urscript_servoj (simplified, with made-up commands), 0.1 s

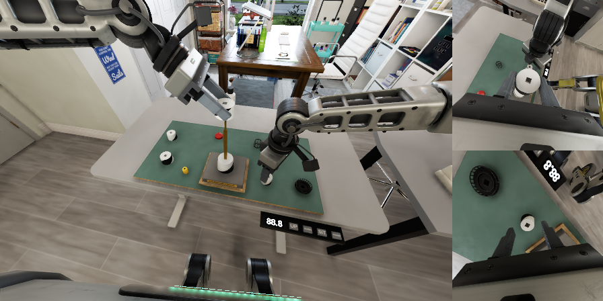R joints 94 35 -109 112 -93 73 -153, 384 -113 68, -1 0 -100, -77 64 0, 55. L joints 115 45 -107 109 -46 48 -41, 413 27 275, 0 -71 -71, -100 0 0, 46. Torso joints 331. Base. Head 4 49. Camera 118 5 467, 65 4 -75, 7 -100 0
right: servoj([1.6443, 0.6085, -1.9104, 1.9558, -1.6210, 1.2746, -2.6751])
right: rq_move(129)
left: servoj([2.0013, 0.7768, -1.8616, 1.8997, -0.7980, 0.8336, -0.7072])
left: rq_move(148)
set_torso([0.331])
set_base([0.000, 0.000, 0.0000])
set_head([0.0684, 0.8551])

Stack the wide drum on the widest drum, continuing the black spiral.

right: servoj([1.6399, 0.6065, -1.9138, 1.9567, -1.6311, 1.2708, -2.6706])
left: servoj([2.0009, 0.7774, -1.8603, 1.8983, -0.7969, 0.8351, -0.7087])
left: rq_move(157)
set_base([0.000, 0.000, -0.0001])
set_head([0.0692, 0.8534])
